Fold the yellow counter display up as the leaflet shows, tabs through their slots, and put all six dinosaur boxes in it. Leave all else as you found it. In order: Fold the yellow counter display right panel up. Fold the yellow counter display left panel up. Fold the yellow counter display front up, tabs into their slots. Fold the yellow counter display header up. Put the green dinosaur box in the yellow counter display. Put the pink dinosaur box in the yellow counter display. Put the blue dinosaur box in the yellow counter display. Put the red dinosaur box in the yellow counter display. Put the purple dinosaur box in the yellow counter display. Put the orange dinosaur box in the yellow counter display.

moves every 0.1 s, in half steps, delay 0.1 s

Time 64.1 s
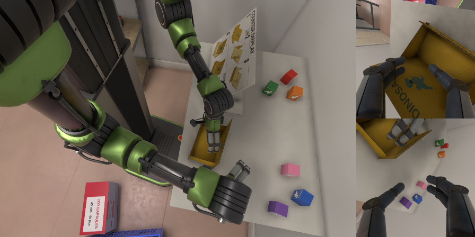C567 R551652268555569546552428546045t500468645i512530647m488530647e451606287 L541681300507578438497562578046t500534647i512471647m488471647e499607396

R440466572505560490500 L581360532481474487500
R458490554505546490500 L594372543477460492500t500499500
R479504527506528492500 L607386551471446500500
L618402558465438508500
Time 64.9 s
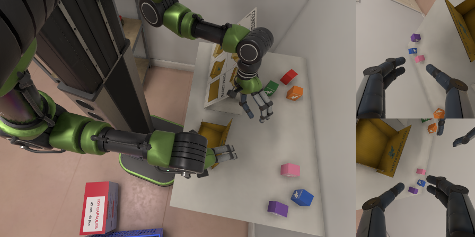C567 R541645279574564520562423517045t500468645i512530647m488530647e426598287 L575641316543559432461580545042t500530646i512471647m488471647e488605395

L623508609458416563500
L613528612464416569500
L605546612472416573500
L597560613479416575500
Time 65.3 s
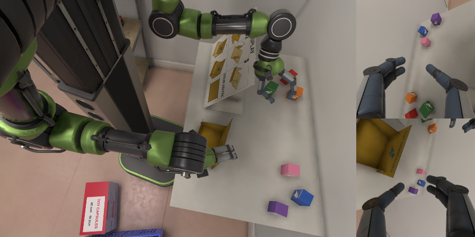C567 R541645279574564520562423517045t500468645i512530647m488530647e426598287 L597641335554560441424565496042t500530646i512471647m488471647e497607385

L587574614488416577500
L580586614496418576500
L571596610503420572500
L561604607509426566500
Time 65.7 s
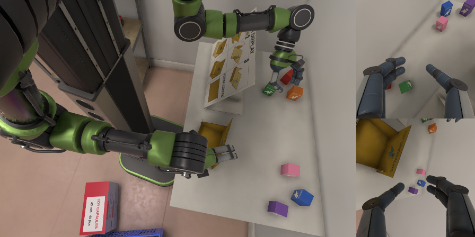C567 R541645279574564520562423517045t500468645i512530647m488530647e426598287 L613653355547579460417524450042t500530646i512471647m488471647e516607383

L551616601515438556500
L543620594518454547500
L527606569516472533500
L514580540512488519500
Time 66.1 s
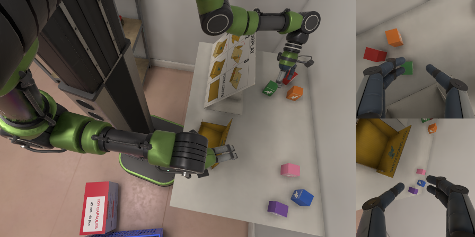C567 R541645280574564520562423517045t500468645i512530647m488530647e426598287 L623673373526594480438501422042t500530646i512471647m488471647e536603387

L501548516
L497520505505500503500
hold
hold
